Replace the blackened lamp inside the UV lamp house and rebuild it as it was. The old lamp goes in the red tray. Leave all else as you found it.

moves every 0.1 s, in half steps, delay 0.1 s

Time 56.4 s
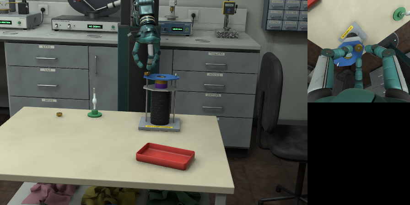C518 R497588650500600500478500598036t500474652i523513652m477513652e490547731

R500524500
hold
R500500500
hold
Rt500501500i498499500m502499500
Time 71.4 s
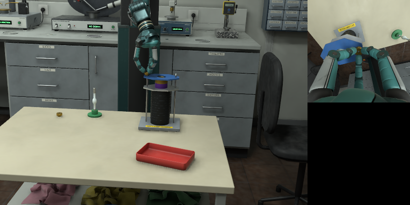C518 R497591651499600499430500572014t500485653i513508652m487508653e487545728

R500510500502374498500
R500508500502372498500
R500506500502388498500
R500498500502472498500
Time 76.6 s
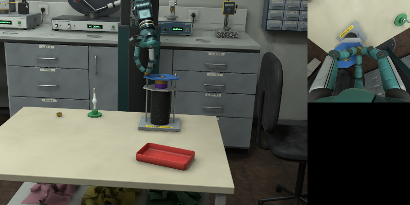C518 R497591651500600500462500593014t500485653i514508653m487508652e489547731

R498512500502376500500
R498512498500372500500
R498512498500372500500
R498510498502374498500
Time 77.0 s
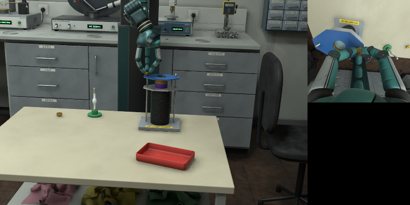C518 R497591651499600499406499535014t500485653i514508653m487507652e485541722

R500506498502390498500t500499499
R500498498502472498500i498499499
R500490500502562498500m498501502
R500492502500610498500i499500500
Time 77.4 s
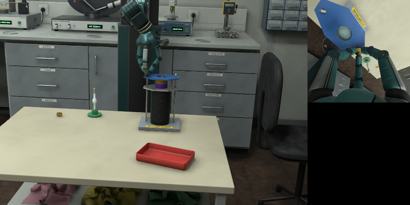C518 R497591650499600499403499474014t500484652i513508652m487508652e484534712

R502494504498622498500t500501501m499500500
R504496504500622498500i501500501m501499499
R504500502500624498500
R502510500500624500500
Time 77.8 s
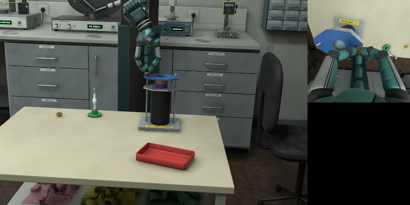C518 R496589651499600500416499554014t500485653i513507652m486508653e486543725

R502518498498606500500
R502514498498524500500
R500512502500434500500
R500512500502386500500t500499500
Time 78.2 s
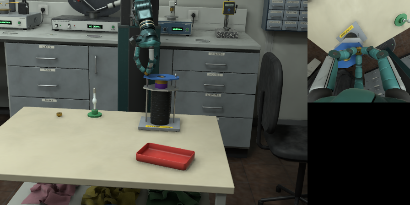C518 R497591651500600499463500593014t500485653i514508653m487508652e489547732

R500512498502374500500
R500512500502374500500
R500510500502374498500
R500508500502372498500
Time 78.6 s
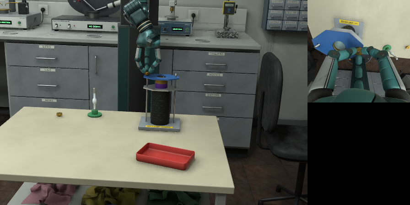C518 R497591651499600499406499535014t500485652i513508652m486508652e485541722

R502506500502380498500
R502506502504422498500
R502506502504468498500
hold
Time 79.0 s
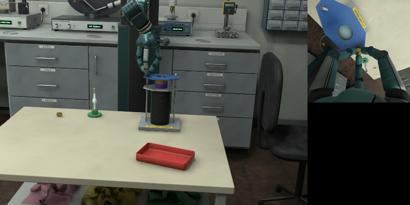C518 R497591650499600499408499461014t500485652i513508652m486508652e485532710

hold
R500498502500548498500
R500490502500598498500
R500490502500620498500
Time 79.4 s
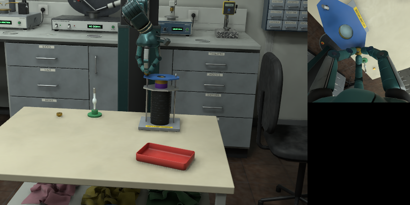C518 R497591650499600499405499470014t500484652i513508653m486508653e484533711

R502494502500622498500
R502500504500624498500
R504502502500624498500
R502508500500622500500
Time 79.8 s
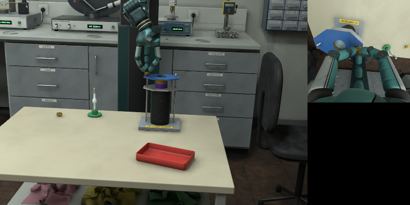C518 R496589651499600500416499554014t500484653i513508653m487508653e486543725

R502514498498606500500
R502514500498524500500
R500512502500434500500
R500512500502386500500
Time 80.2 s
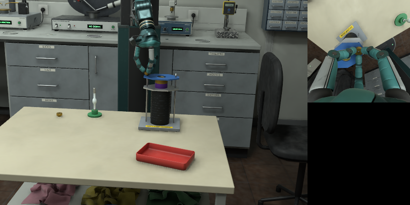C518 R497591651500600499463500593014t500484653i514508653m487508652e489547732

R500512498502374500500t500501500
R500512500502374500500
R500510500502374498500
R500508500502372498500
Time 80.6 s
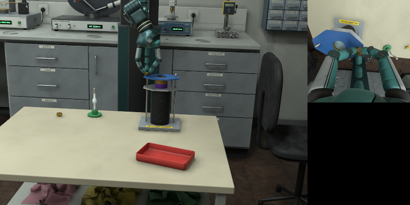C518 R497591651499600499406499535014t500485652i513508653m487508652e485541722

R500504500502388498500
R500498500502472498500i499500500m500500501
R500490500502564498500i499500499
R500490504500612498500
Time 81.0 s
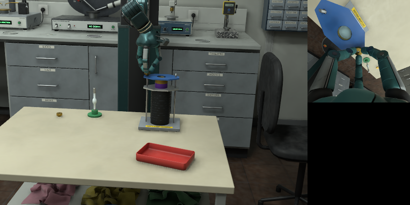C518 R497591650499600499404499473014t500485653i513508653m486508653e484534712

R502494504500622498500
R502498504500622498500i501500501
R502502502500622498500
R502510500498622498500
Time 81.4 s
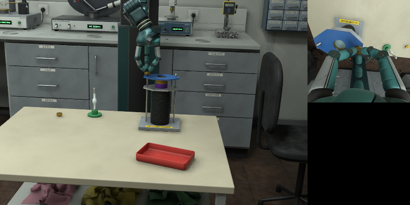C518 R496589651499600500416499554013t500485653i513507652m487508653e486543725

R502516498498608500500
R502514500498524500500
R500514500500434500500t500499500
R500514500502386502500
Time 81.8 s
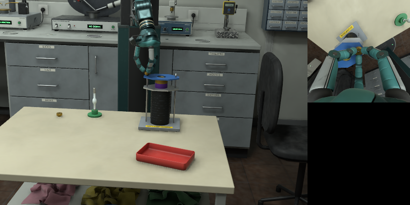C518 R497590651500600499463501593013t500486652i514508653m487508653e489547732

R498512498502376502500i499500499m499500500
R498512498502374500500
R498512498502372498500t500498501
R498510500502372498500
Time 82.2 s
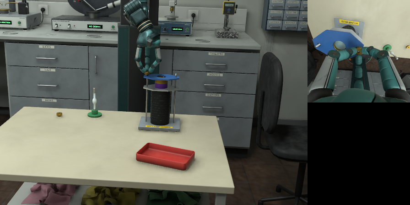C518 R497591651499600499406499535013t500486652i514508652m487508652e485541722

R500506500502390498500
R500498498502472498500
R500490500502562498500m499500502
R500490502500610498500t500498501
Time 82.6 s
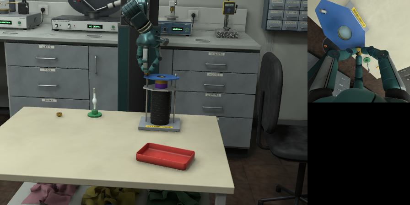C518 R497590650499600499403499474014t500485652i513508652m487508652e484534712

R502494504500622498500t500500501m501500500
R502498504500624498500t500501500
R502502502500622500500
R502510500500622500500
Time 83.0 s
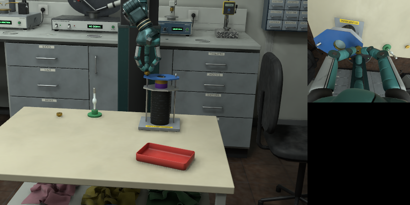C518 R496589651500600500416500555014t500484653i513508652m487508653e486543725

R502516498498608500500
R502514498498524500500
R502514500500434500500
R498512500502386500500
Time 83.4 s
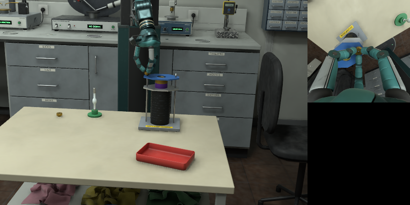C518 R497591651500600499463501593013t500485653i513508652m487507652e489547732

R498512498502374500500
R498512498502372500500i500500501m499501501
R498512500500374500500
R500510500502374498500i500500501
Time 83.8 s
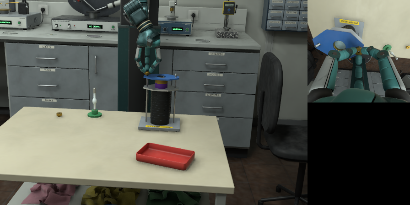C518 R497591651499600500406499535013t500485653i513508652m487507652e485541722

R500508500502382498500
R500506500502422498500m498501502
R502506500502468498500t500500499
R502506502504492498500
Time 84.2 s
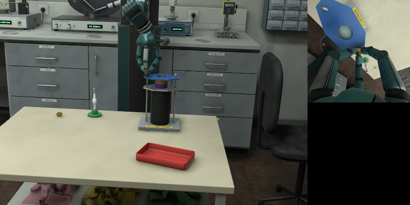C518 R497591650499600498408499461013t500484653i512507652m487508652e485532710

Rt500501499
R502506502502498498500i502501501
R502506502502506498500m501500500
R502498502500548498500m501499499
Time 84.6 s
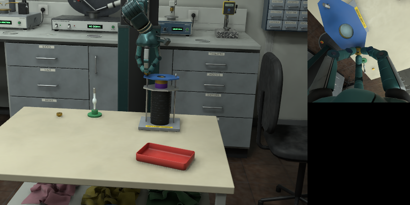C518 R497591650499600499409499459015t500484652i512507652m485508654e485531709

R500492502500592498500t500502500
R500490502500618498500
R502494502500622498500t500500501
R504498504500624498500i500500499
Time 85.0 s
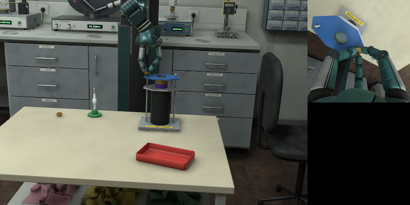C518 R496590650499600500401499513014t500486652i514508653m486508653e484539718

R502502502500624500500
R502510500500622500500
R502516498498606500500
R502514500498524500500
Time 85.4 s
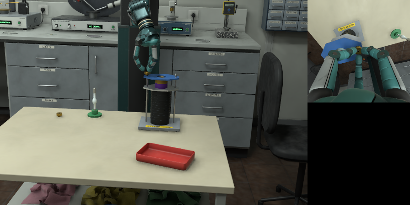C518 R496590651500600501448499585014t500485653i514508652m487508653e488546730

R500512502500434500500
R500512500502386500500t500499500
R500512500502374500500i499500501
R500512500502372500500
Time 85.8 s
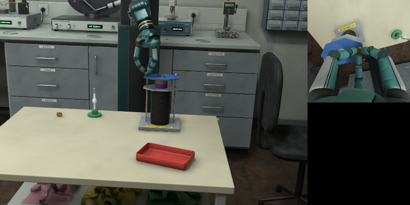C518 R497591651499600499431500572014t500485652i514508652m487508652e487545728

R500510500502374500500
R500510500502374498500
R500506500504388498500
R500498500504472498500t500499501
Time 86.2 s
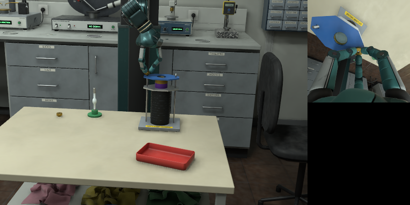C518 R497591650499600498400499491014t500485652i513508652m487508652e484536715

R500492502502562498500
R500492504500610498500
R502494504500622498500
R502496504500624498500
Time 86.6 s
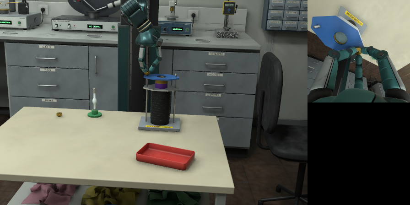C518 R496590650499600500401499513015t500484653i513508653m486508653e484539718

R504500502498624498500
R502510500498622500500
R502516498498606500500
R502514498498524500500
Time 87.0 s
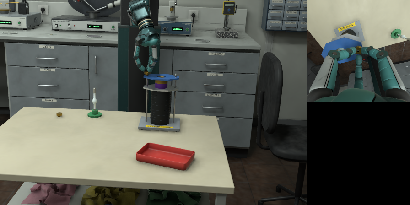C518 R497590651500600500448499585014t500484653i513508653m487508653e488546730

R500512502500434500500t500501499
R500512500502386500500i500500499
R500512500502374500500
R498512500502372500500
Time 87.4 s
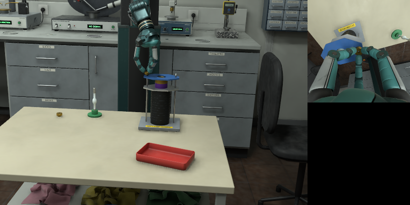C518 R497591651499600499431500572014t500485652i514508653m487508652e487545728

R498512500502372500500
R500510500502372500500
R500506500502390498500i499499500
R500498500504472496500
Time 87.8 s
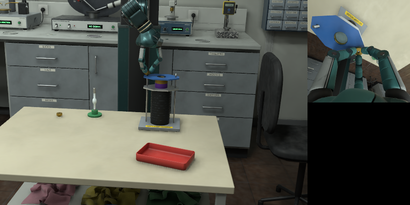C518 R497591651499600498400498490014t500485652i514508652m487508652e484536715

R500492500502562498500m500500502
R500490502500612498500m500500501
R502492504500622498500
R502496504500624498500m500500499
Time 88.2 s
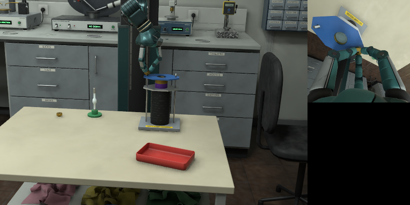C518 R497590650499600500401499513013t500485652i513507652m486508653e484539718

R502502502500622498500i501500500
R502510500498622500500
R502516498498606500500
R502514500498524500500
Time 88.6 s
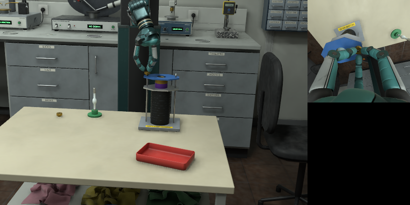C518 R496590651500600500447500585014t500485652i513508652m487508652e488546730

R500512500500434500500t500499501
R498512500502386502500m500500501
R498512500502376500500
R498512500502374500500t500498501
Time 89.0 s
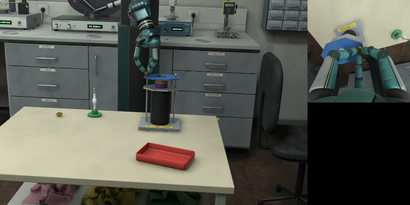C518 R497590651499600499430500572013t500486652i514508652m487507652e487545728

R498512498502372500500
R498510498502372500500i499499500
R500508498502382498500t500498501m499501502
R500506498502422496500
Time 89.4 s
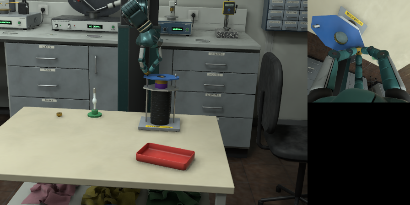C518 R497590651499600499400498491013t500485652i514508652m487507652e484536715

Rt500498501
R502508500502492498500t500498501
R502508500t500498501m498501502
hold
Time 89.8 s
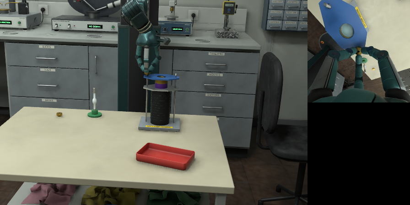C518 R497590651500600499409499459013t500485652i513508652m488507652e485531709

R502506500500506498500
R500500498500548498500m497502502
R500494500500594498500
R502492502500618498500
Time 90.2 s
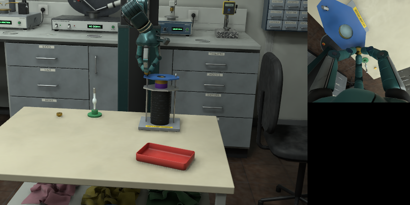C518 R497590650499600499404499471014t500484653i513507652m487507653e484533711

R502494504500622498500m500500499
R502498502500622498500t500501499
R502502502500622498500m501499499
R502508500500624500500
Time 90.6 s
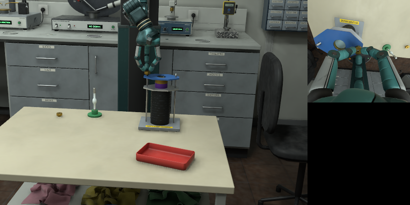C518 R496589651500600500416499554015t500483653i513507652m486508653e486543725

R502516498498606500500
R502514498498524500500
R500512502500434500500
R498512500502386502500
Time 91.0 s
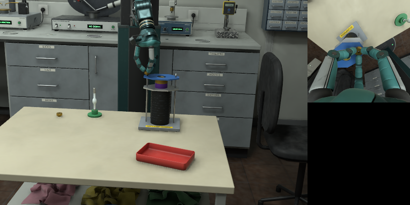C518 R497590651500600499463501593014t500484652i513508652m487508652e489547732

R498512498502374500500
R498512500502374500500
R498512500500374498500
R498510498502372498500t500501500
